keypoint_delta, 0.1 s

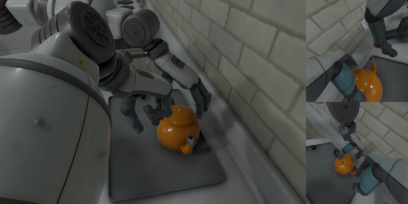R -16 326 338, 0 100 0, 89 0 46, 11, tips 21 36 153, 23 80 154, 9 55 93. L 76 385 463, 3 100 -1, -94 3 35, 101, tips 21 3 153, 30 -118 154, 6 -118 154. Camera 520, -1 62 79, 100 1 0

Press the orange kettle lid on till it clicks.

R500500500496500498504500502t500500500i500499500m500500499 L500500500512499496488500505t501492500i500508500m500508500
